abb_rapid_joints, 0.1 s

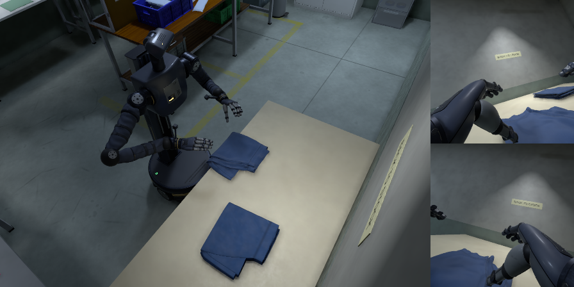R joints 66 71 -106 139 -56 -52 137, 460 -137 936, 65 56 -52, 62 -1 78, 93, tips 15 -7 124, 21 101 125, 4 101 125, -13 101 122, -27 97 106. L joints -10 32 -15 139 5 -24 44, 461 111 937, 65 -56 -51, -62 -1 -78, 94, tips 15 8 124, 21 -101 125, 4 -101 126, -13 -101 122, -28 -100 104. Torso joints 614. Base. Camera 1152 -858 2147, -42 48 -77, 80 59 -7
T_ROB_R: MoveAbsJ [65.5,71.5,-105.8,138.6,-55.6,-52.1,137.1], vmax, fine, tool0;
T_ROB_R: g_MoveTo 93.3;
T_ROB_R: Set_thumb [14.8,-7.2,124.4];
T_ROB_R: Set_index [21.2,101.4,125.4];
T_ROB_R: Set_middle [4.1,100.9,125.4];
T_ROB_R: Set_ring [-13.0,101.1,122.0];
T_ROB_R: Set_little [-26.8,97.5,105.8];
T_ROB_L: MoveAbsJ [-10.3,31.6,-14.5,138.8,4.6,-24.1,43.6], vmax, fine, tool0;
T_ROB_L: g_MoveTo 93.7;
T_ROB_L: Set_thumb [14.9,7.8,124.4];
T_ROB_L: Set_index [21.4,-101.2,125.2];
T_ROB_L: Set_middle [3.9,-100.7,125.6];
T_ROB_L: Set_ring [-12.9,-101.1,121.8];
T_ROB_L: Set_little [-28.0,-100.4,104.4];
Set_torso [614.5];
Set_base [0.0,0.0,0.0];

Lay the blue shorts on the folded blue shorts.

T_ROB_R: MoveAbsJ [61.4,69.4,-109.7,137.5,-66.4,-58.9,138.0], vmax, fine, tool0;
T_ROB_R: g_MoveTo 94.0;
T_ROB_R: Set_thumb [14.8,-8.2,124.4];
T_ROB_R: Set_index [21.1,101.4,125.4];
T_ROB_R: Set_middle [4.1,100.5,125.4];
T_ROB_R: Set_ring [-12.9,101.3,122.0];
T_ROB_R: Set_little [-27.8,101.5,103.8];
T_ROB_L: MoveAbsJ [-17.5,26.7,-14.7,138.0,-2.0,-15.3,40.1], vmax, fine, tool0;
T_ROB_L: g_MoveTo 94.0;
T_ROB_L: Set_thumb [15.1,7.2,124.4];
T_ROB_L: Set_index [21.4,-101.1,125.2];
T_ROB_L: Set_middle [3.9,-100.9,125.6];
T_ROB_L: Set_ring [-12.8,-101.2,121.7];
T_ROB_L: Set_little [-27.9,-101.3,104.5];
Set_torso [616.2];
Set_base [-0.2,0.0,0.0];
